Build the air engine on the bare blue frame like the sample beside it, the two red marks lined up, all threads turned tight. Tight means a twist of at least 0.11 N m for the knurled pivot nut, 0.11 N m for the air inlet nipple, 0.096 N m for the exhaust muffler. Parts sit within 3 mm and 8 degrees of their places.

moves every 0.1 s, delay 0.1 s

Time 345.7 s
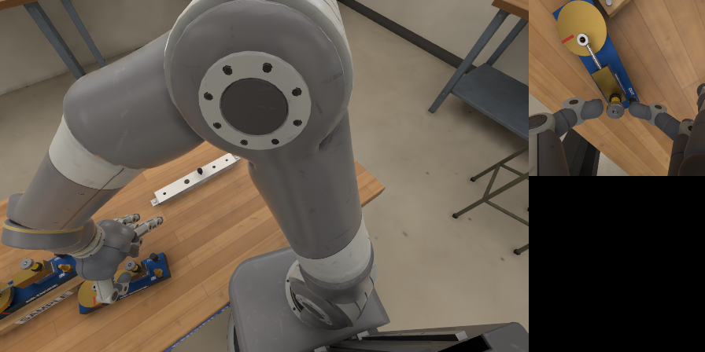C557 R426656289500600500509500600032t500471658i530619662m500526660r470615665e504525290

R500476511500500502500t500502500i500504497m500499500r500507494
R501483527501500504500t500504499i500498502m500494498r500499500
R503492541501500505500t500499500i500501499m500499500r500503498
R504498546501501506500t500502499i500498501m500495498r500498502
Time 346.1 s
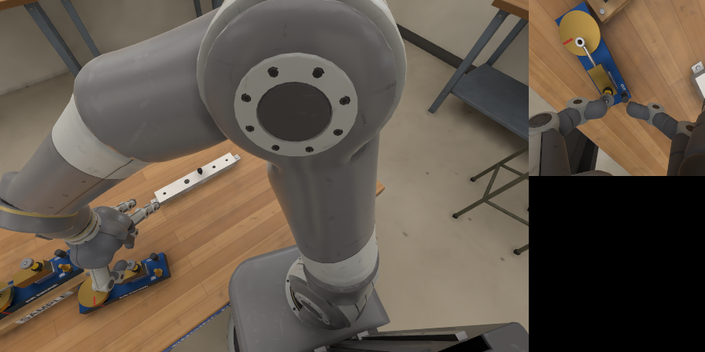C557 R426648298496600501508499600023t500475657i530623659m500522659r470621659e511523288

R507502548502501507500t500499501i500502498m500502502r500503498
R509504548502500507500t500499501i500505496
R511506547502500506500i500505496
R513507546502501506500i500504496m500502500
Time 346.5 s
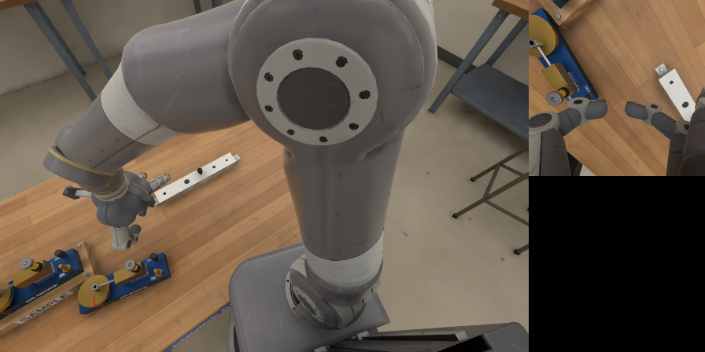C557 R429649319486599503509498600024t500475658i530623659m500522660r470624657e514523290

R516508545502501507500i500501499
R518508544502500507500i500501499
R520509544502500506500i500503497
R522510543502501506500
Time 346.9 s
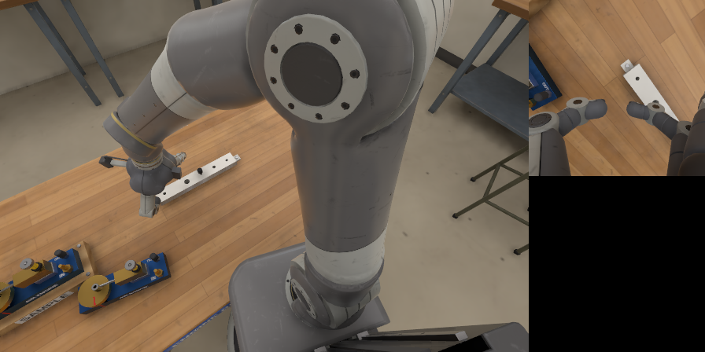C557 R436652339476597506510497599026t500475658i530623659m500524660r470625657e517523295

R522510540502501506500
R522510535502501506500e511503518
R520510530502500505500
R519510526502500504500
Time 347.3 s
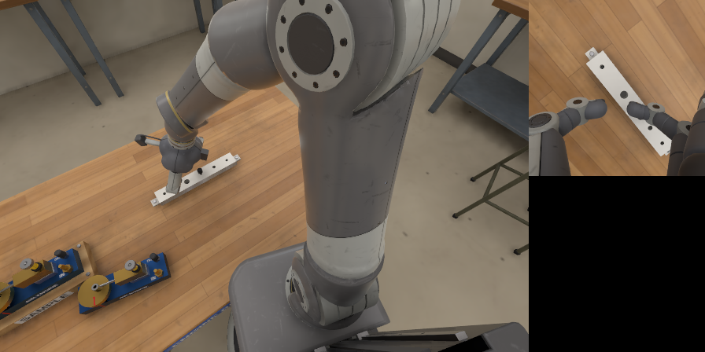C557 R445657356468594508511495599026t500475658i530622659m500524660r470625657e522525303

R516509521501501503500
R513510516501501502500
R509508511501500502500
hold
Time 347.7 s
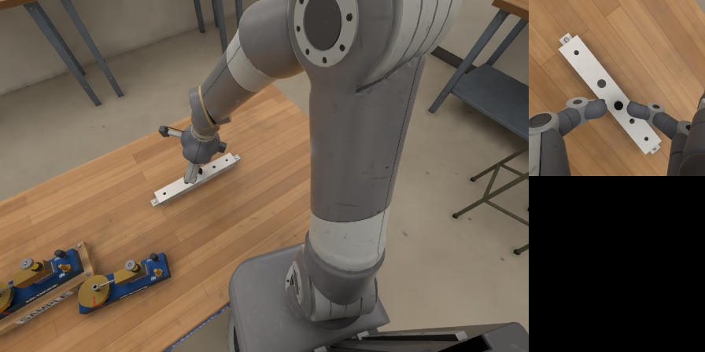C557 R452661365464593510511494599026t500475658i530622659m500524660r470625657e525526309

hold
hold
hold
R500509501
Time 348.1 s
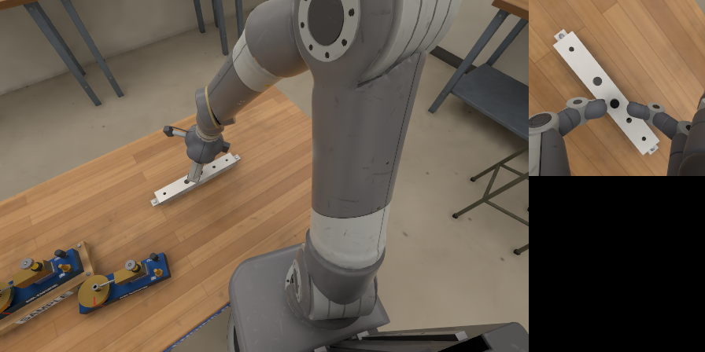C557 R452662365463592510511494599026t500475658i530622659m500524660r470625657e525526309

R500518500500500499500
R499520500
R499516500t500504500i500502498m500496500
R501512500t500505500m500495500
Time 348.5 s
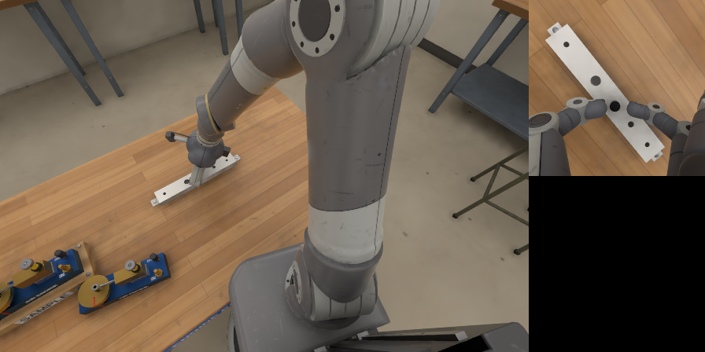C557 R452669365464593510511494599026t500475658i530622659m500524660r470625657e523529316

R501509500500499500500t500505500
Rt500504500i500503497m500495500
R500501500501501500500t500503500m500495500
Rt500503500m500495500
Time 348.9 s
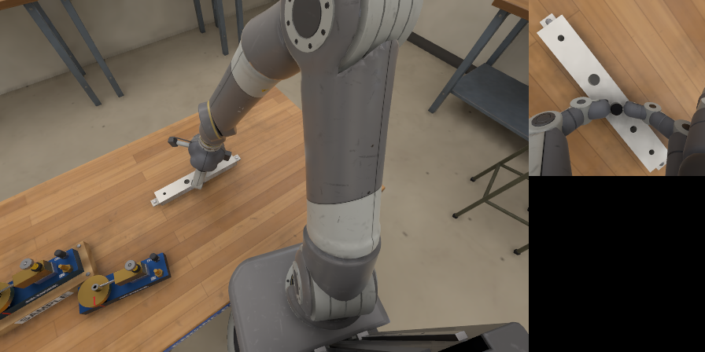C557 R452672366464593510510494599015t500480658i530621660m500518660r470625657e522530317

Rt500499499m500500499
Rt500501498i500502498m500497498r500499501
Rt500503497i500498501m500493496r500495505
R500499500t500505497i500495504m500491496r500491508
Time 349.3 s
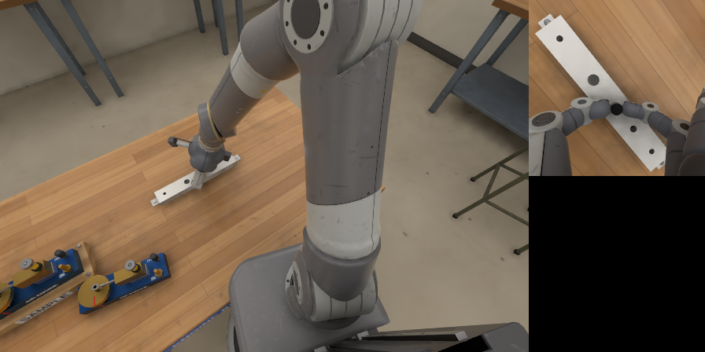C557 R452672366464593511511493599013t500480658i530620661m500516659r470624658e522530317

R500496500i500493505r500491507
R500492500t500506498i500495504m500492497r500492506
R500489499i500497502r500492506
R499487499r500492505
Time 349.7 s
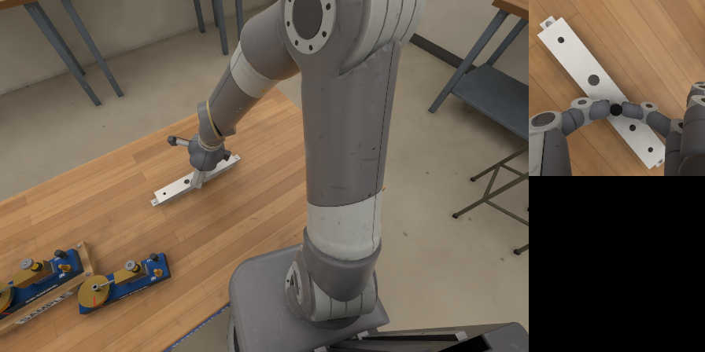C557 R452669365464593511511493599011t500481657i530608670m500515659r470613667e523529315

R495484497i500500499r500492505
R490483492
R483484483i500502499m500491496r500494504
R476486476
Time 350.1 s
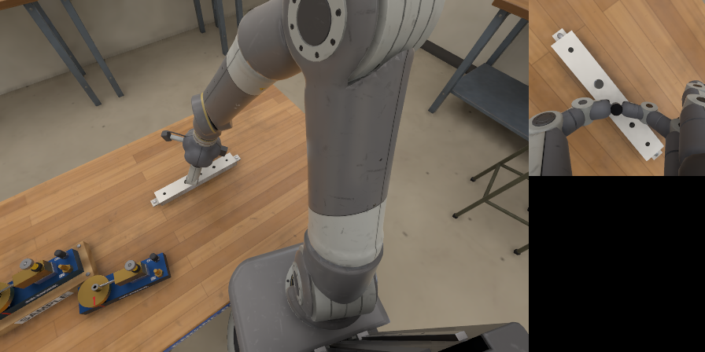C557 R448662361464593511511493599011t500481658i530603673m500515659r470605672e522526307

R471487470499500500500
R469487466r500499500
R469487463
R470488460
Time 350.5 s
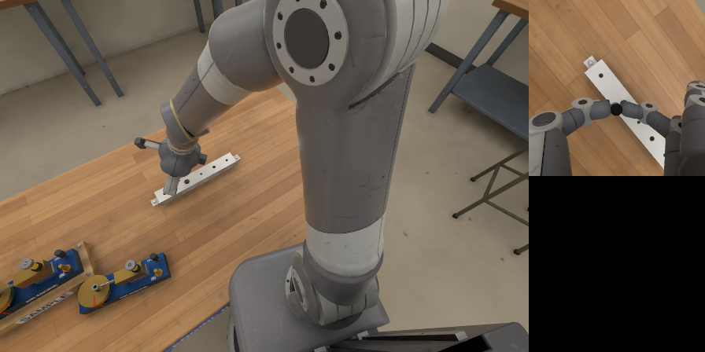C557 R436657349464593510512494599011t500481658i530606671m500515659r470601674e518524298

R472489458r500498501
R474488458500500501500
R476489456r500496502
R478490455
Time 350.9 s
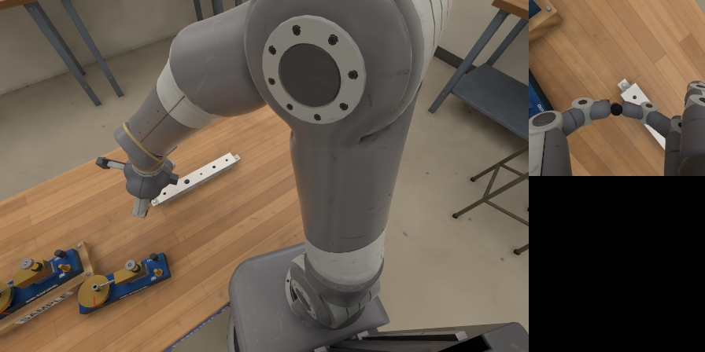C557 R424651330464593511512493599011t500481658i530607671m500515659r470600675e516522290

R480490454
R482490454
R484491452
R486492452
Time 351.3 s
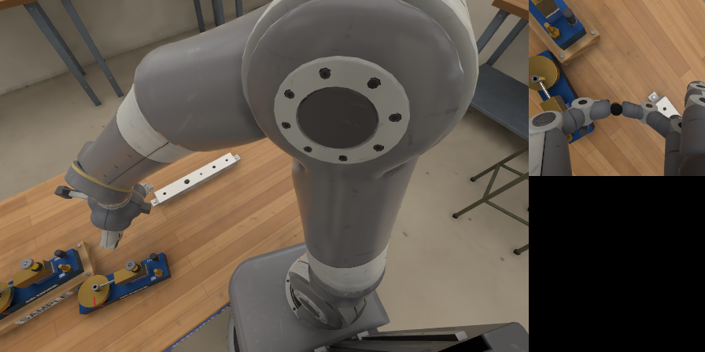C557 R415647310464593511512493599011t500481658i530607671m500515659r470598675e515522283

R489492455
R492493458499500500500
R494495463
R496498467
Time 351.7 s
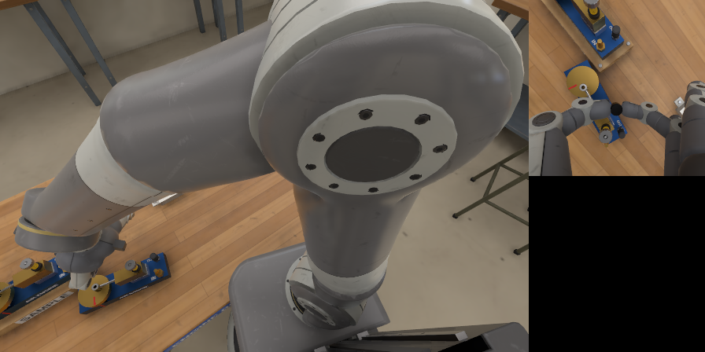C557 R410644288464593510512494599011t500481658i530607671m500515659r470598675e515521280

R497500473
R499502480
R500502490
hold
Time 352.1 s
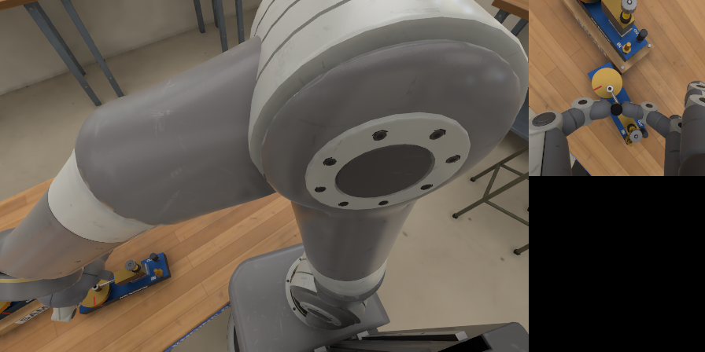C557 R410644279464593510512494599011t500481658i530607671m500515659r470598675e514522279

R500500500
hold
R499501500
R493507501
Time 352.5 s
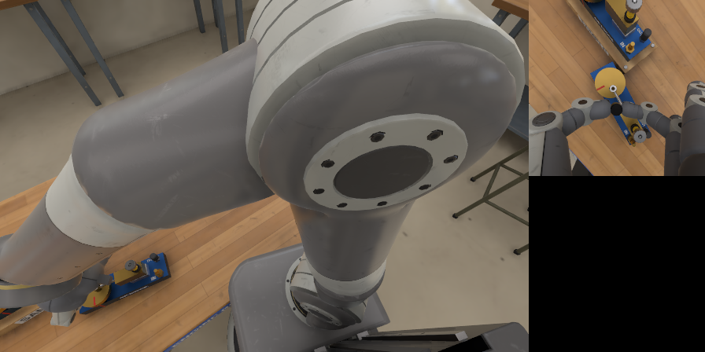C557 R409645279463593510512494599011t500481658i530607671m500515659r470598675e514522279

R487514501
R487518501
R490518501
R495516500
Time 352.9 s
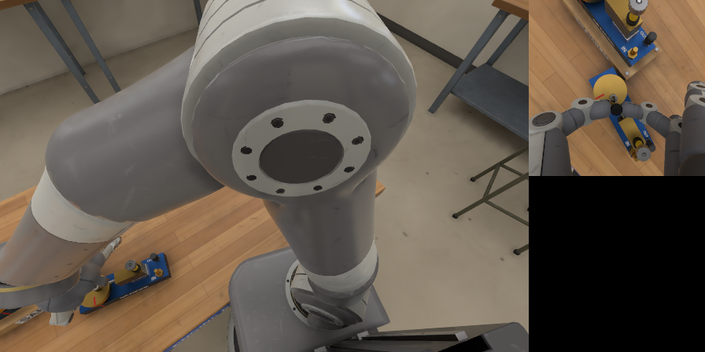C557 R404653279464593510512494599011t500481658i530607671m500515659r470598675e504524282

R498514500
R499510500
R500506500
R500504500
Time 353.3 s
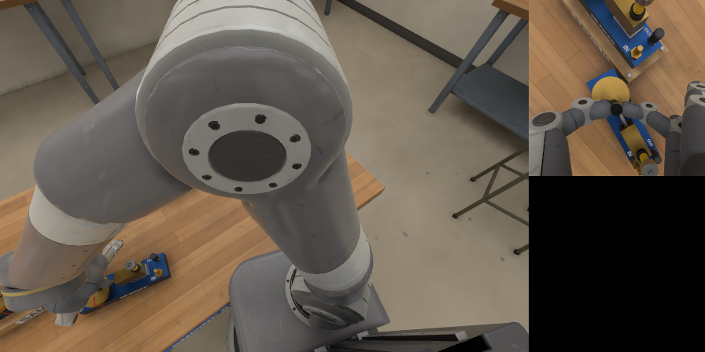C557 R403657279464593510512494599011t500481658i530607671m500515659r470598675e500525283

R500504500
R500504500
R501504500
hold
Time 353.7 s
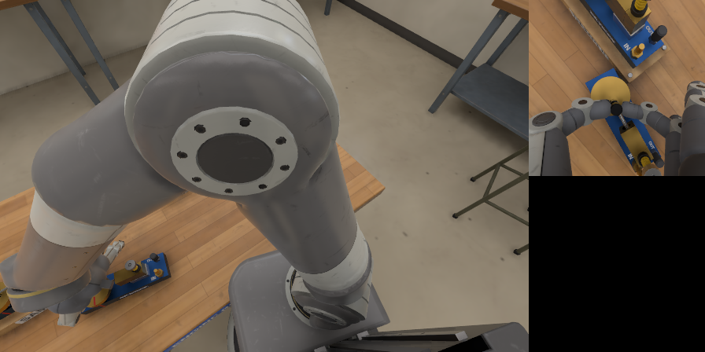C557 R403659279464593510512494599011t500481658i530607671m500515659r470598675e499526283

R500501500
hold
hold
R500504500
R499508500
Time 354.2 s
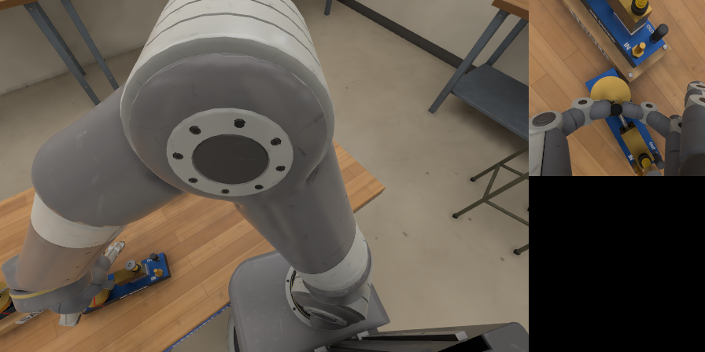C557 R403659279464593510512494599011t500481658i530607671m500515659r470598675e498526283

R499508500
R500505500
R500504500
R500505500
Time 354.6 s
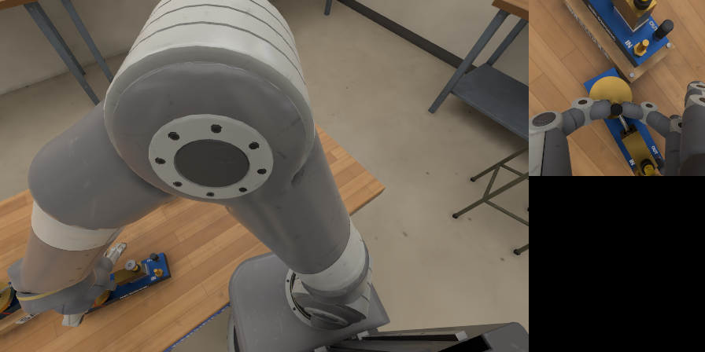C557 R403662279463593510512494599011t500481657i530607671m500515659r470598675e496527283

R500506500e496502502
R501506500e496502502
R501505500e497502501
R501504500e497501500
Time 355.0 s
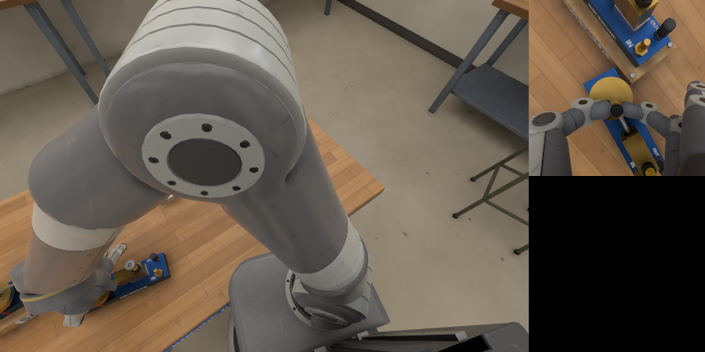C557 R403663279463593510512494599010t500481657i530607671m500515659r470598675e495527283

Re498501500
hold
hold
R501498500
R501494500
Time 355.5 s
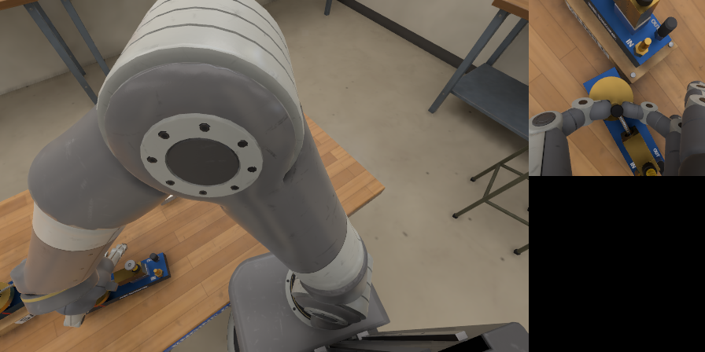C557 R403663279463593510512494599010t500481657i530607671m500515659r470598675e496527284

R500491500
R500491500
R500494500
hold
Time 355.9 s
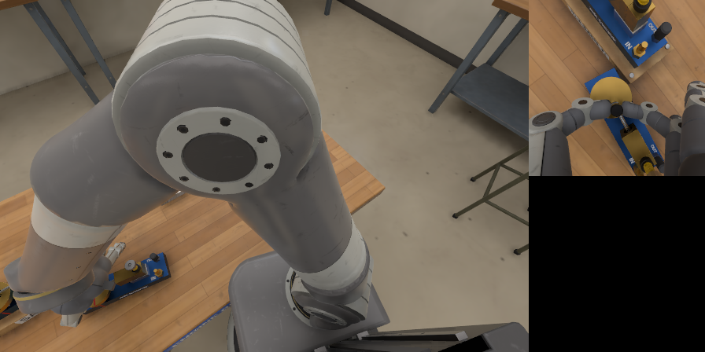C557 R403660279464593510512494599011t500481657i530607671m500515660r470598675e498526283

hold
hold
R501505500
R501509500
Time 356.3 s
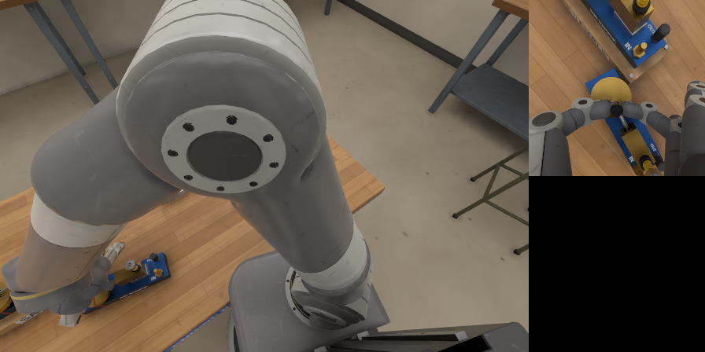C557 R403660279464593510512494599011t500481657i530607671m500515660r470598675e497527284

R500509500
R500507500
R501505501
R501505500
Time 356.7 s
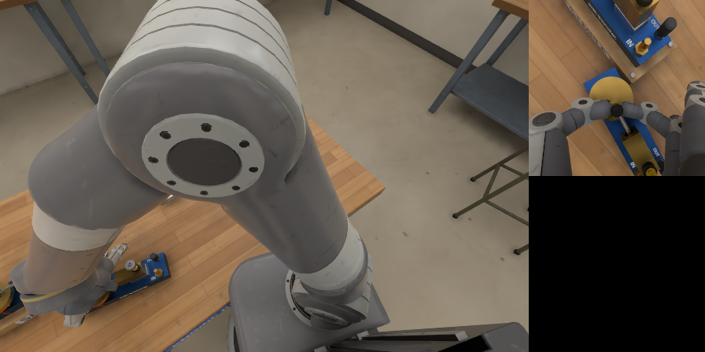C557 R403663279463593510512494599010t500481657i530607671m500515659r470598675e495527283

R501506500
R501507500
R500505500
R500506501
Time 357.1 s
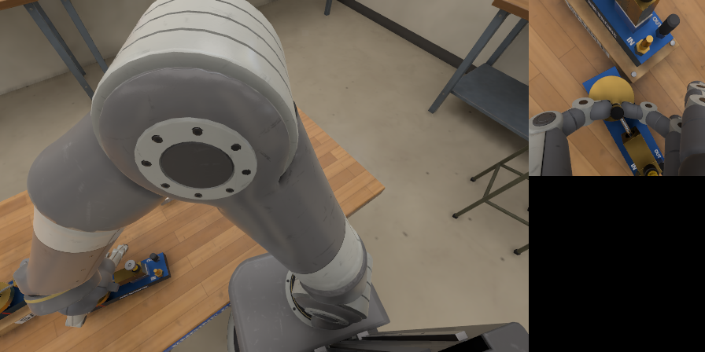C557 R403664279463592510512494599009t500482656i530607671m500514659r470598675e494528283

R500506501
hold
hold
R501501501
R501496501
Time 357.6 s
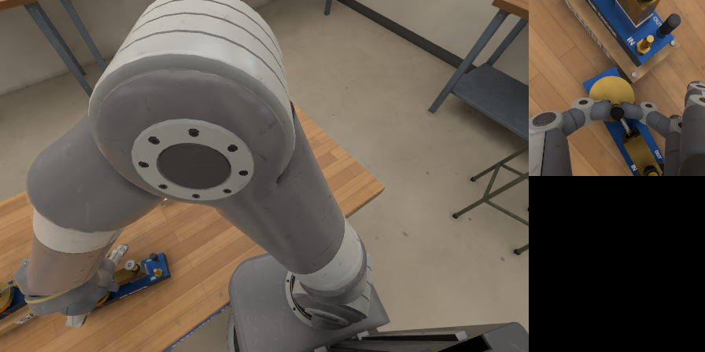C557 R403664279464593510512494599009t500482657i530607671m500514659r470598675e495528283

R500493501
R500491500t500504499r500498500
Rt500503499m500494497
Rt500503499m500493496r500498501
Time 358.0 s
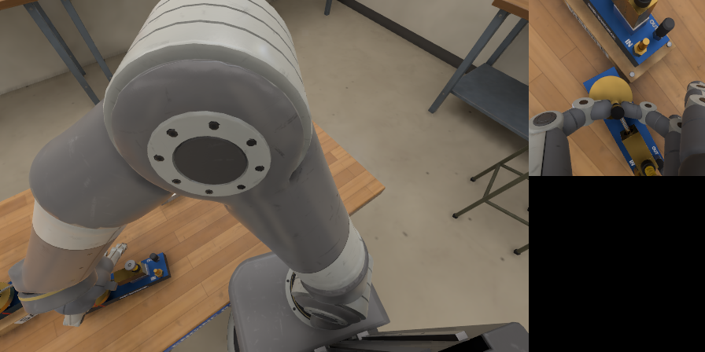C557 R403662279464593510512494599008t500482658i530607671m500513660r470595676e496527283

Rt500504498m500492495
R500498500m500491495
Rt500505498r500499500
Rt500506498m500490495
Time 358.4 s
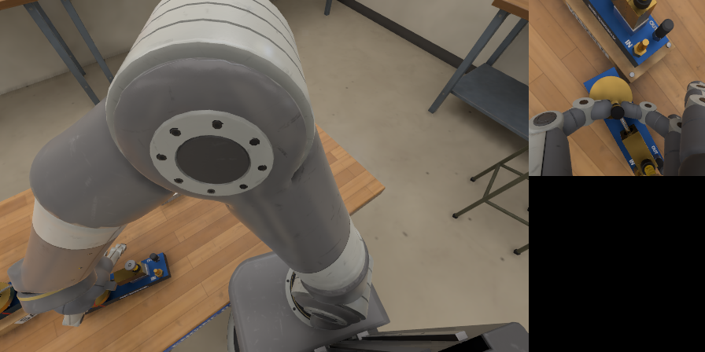C557 R403662279464593510512494599008t500482658i530607671m500513660r470594677e497527283

R499503499
R499507499
R499509499
R500508499
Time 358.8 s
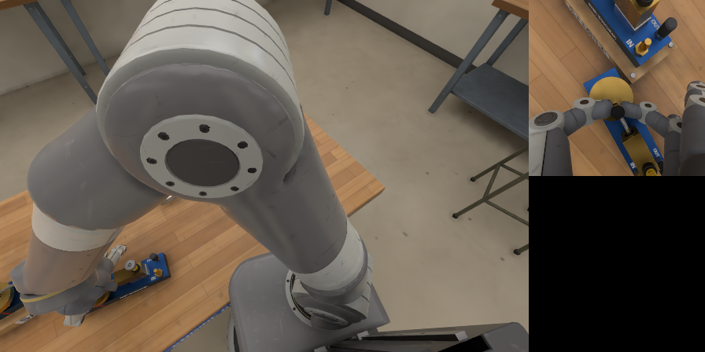C557 R402663279463592510512494599008t500483658i530607671m500514660r470594676e495528283

R501509500
R501510500
R501510500
R501511500
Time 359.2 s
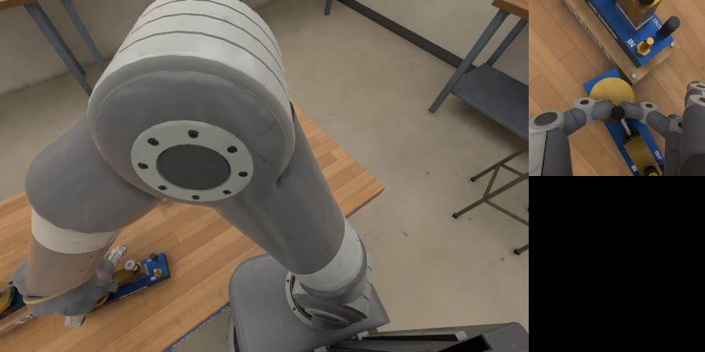C557 R402665279463592510512494599008t500483657i530607671m500515659r470594676e494528283

R502511500
R502511500
R502508500
hold
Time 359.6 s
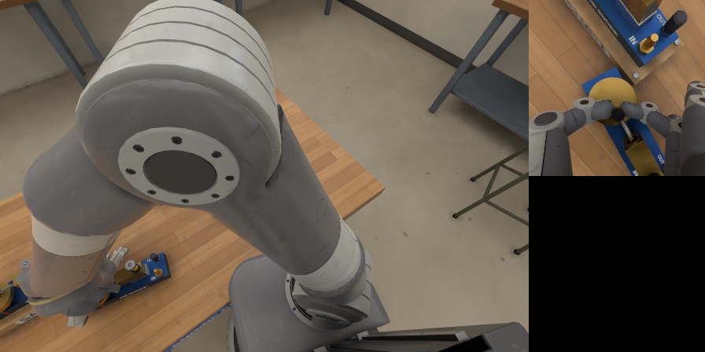C557 R402667279463592510512494599009t500483657i530607671m500515660r470594676e492529283

hold
Rt500503499m500491496
R502505501501499500500t500501500i500501500m500497499
Rt500499500m500501500
Rt500498500m500502500
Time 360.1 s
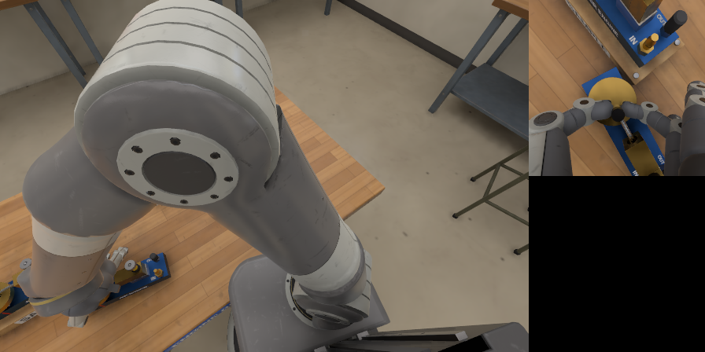C557 R402667279463592510511494599010t500483656i530606671m500516660r470594676e492529283

Rt500496501m500503500
Rt500494501m500504500r500502499
Rt500490503i500509494m500507501r500515492
R502503500t500489503i500513490m500508501r500517491
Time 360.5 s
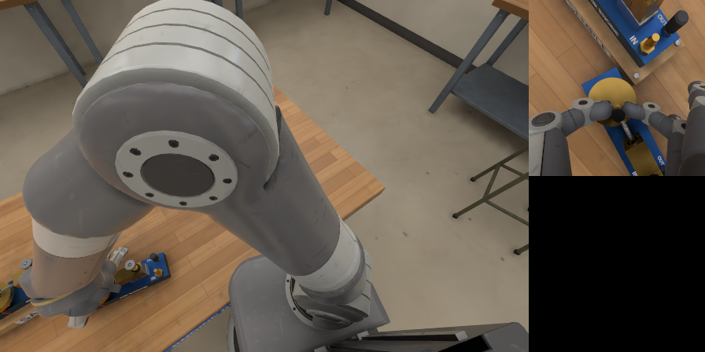C557 R402667279463592510511494599014t500481655i530607671m500519659r470595676e492529283

Rt500489504m500507501r500517490
Rt500490504m500506501r500515490
R501502500t500488505i500506495m500507501r500513490
R501500500500501499500t500488505i500505496m500507502r500510492
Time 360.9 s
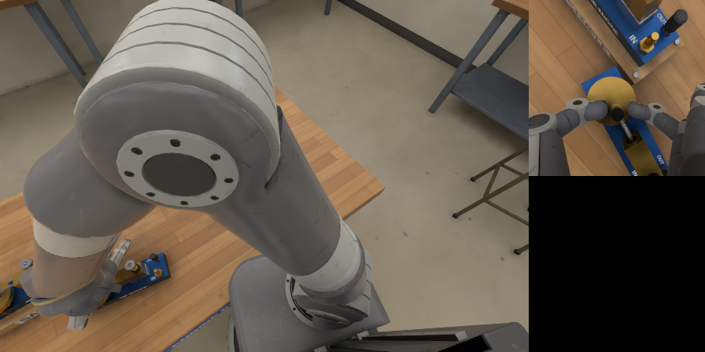C557 R402667279463592510511494599030t500473656i530615665m500527660r470619662e492529283

R501500500t500489504m500504501
R500500500500500500500t500492504i500505496m500498500
Ri500505496
R501500500t500495502i500505496m500498499
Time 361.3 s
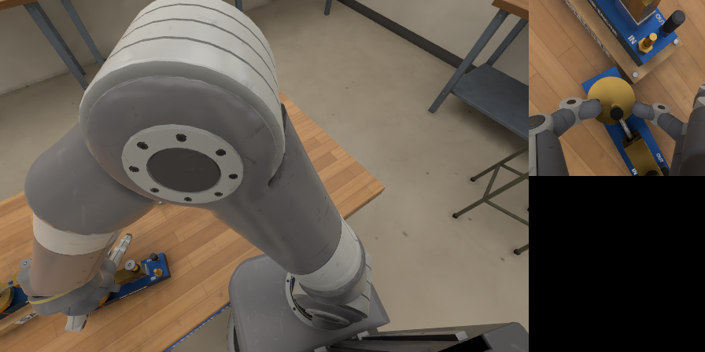C557 R402666279463592509511494599040t500466658i530619662m500529661r470624657e493528283

R501495499t500496502i500505495
R501490500t500494501m500504500
R501481500501499500500t500500499i500504496
R500476500t500503498m500503500
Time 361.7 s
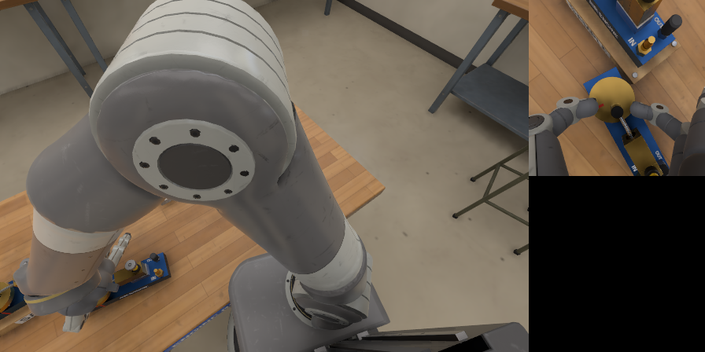C557 R403661279463592510511494599046t500461660i530620661m500531660r470624657e497527283

R500482500t500505498
hold
Ri500505496
hold
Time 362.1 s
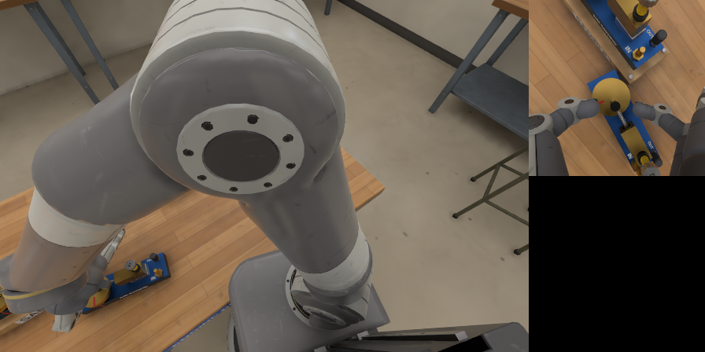C557 R403657279463592510510494599043t500465658i530621660m500532660r470624657e500526283

R501499499t500499500m500502500
R502492491499500500500t500495505i500501499m500509509
R503483480t500492508
R505478469499500501500
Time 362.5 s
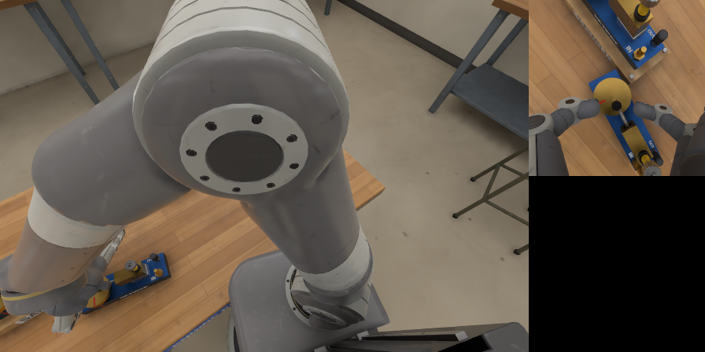C557 R403653275463592509510495599054t500462662i530625656m500539667r470624657e503525281

R507479460498500501500
R509482457
R510484459498500500500
R511487462498500500500
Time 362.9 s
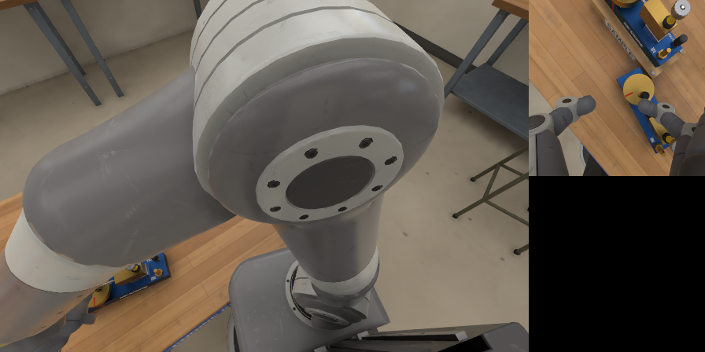C557 R407645257462592507511497599060t500457667i530625656m500541669r470624657e510522276

R511491467498500501500
R509497473t500500499
R507501480499499500500t500500501
R504502488
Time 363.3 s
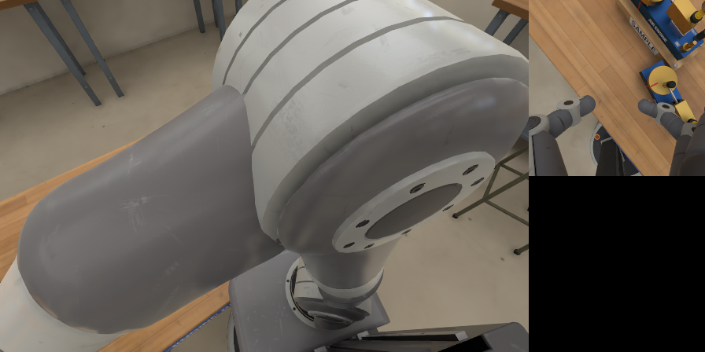C557 R411642244461592505510499599060t500457667i530625656m500541669r470624657e512522273

R502501496499500500500
hold
R500500500t500500499
hold
